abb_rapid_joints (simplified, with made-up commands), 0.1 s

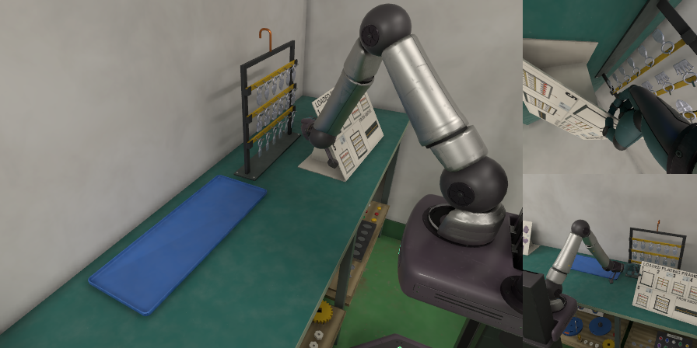R joints 20 44 -7 108 50 -49 -134, 495 -392 965, -13 -99 0, 86 -11 -50, 0, tips 17 37 107, 20 51 105, 6 45 63, -10 43 56, -22 42 51. Torso joints 675. Base. Camera 148 719 1496, 40 -74 -54, -89 -46 -1
MoveAbsJ [19.9,43.7,-6.8,107.9,50.4,-48.6,-133.8], v10, fine, tool0;
g_MoveTo 0.0;
Set_thumb [17.4,36.9,106.8];
Set_index [19.7,50.9,105.5];
Set_middle [6.3,44.6,62.9];
Set_ring [-10.3,43.2,56.1];
Set_little [-22.1,42.3,50.7];
Set_torso [674.6];
Set_base [0.0,0.0,0.0];

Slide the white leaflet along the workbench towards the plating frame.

MoveAbsJ [14.5,42.3,-4.6,111.1,56.8,-53.4,-136.2], v300, fine, tool0;
Set_thumb [20.0,53.3,95.3];
Set_index [22.5,37.5,96.0];
Set_middle [6.2,44.7,62.8];
Set_ring [-10.6,42.6,55.9];
Set_little [-21.6,41.8,51.1];
Set_base [-0.2,0.2,0.0];
